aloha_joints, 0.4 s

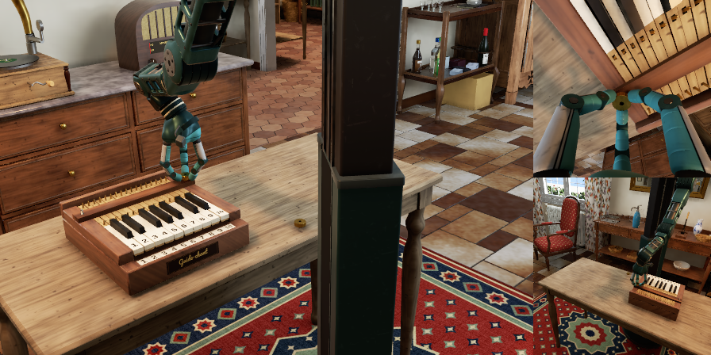R joints 63 31 47 -24 -109 -38, 224 -375 113, 0 -1 -100, 89 -45 1, 21, tips 0 -19 151, 16 9 151, -17 10 151. Torso joints 835. Base. Camera 93 971 680, -5 -92 -40, -100 6 -3
[1.098, 0.538, 0.816, -0.417, -1.907, -0.658, 0.14, 0.000, -0.019, 0.151, 0.016, 0.009, 0.151, -0.017, 0.010, 0.151, 0.835, 0.000, 0.000, 0.000]

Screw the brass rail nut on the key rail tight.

[1.231, 0.610, 0.690, 0.096, -1.977, 0.142, 0.04, 0.000, -0.006, 0.145, 0.000, 0.000, 0.142, 0.001, -0.001, 0.141, 0.835, 0.000, 0.000, 0.000]
